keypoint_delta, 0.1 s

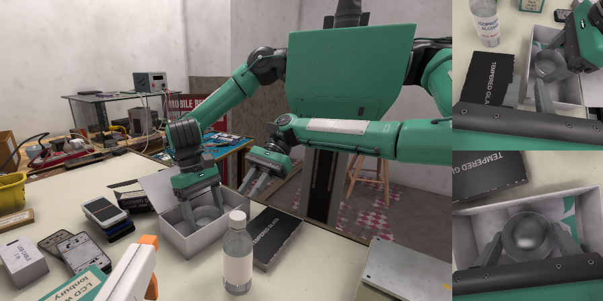R -53 344 464, 23 94 -25, -72 0 -69, 78. L 49 291 488, -59 60 -55, -69 -2 72, 23. Camera 376, -1 35 94, 100 2 0

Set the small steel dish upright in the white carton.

R500500500494500494506500506 L500500500
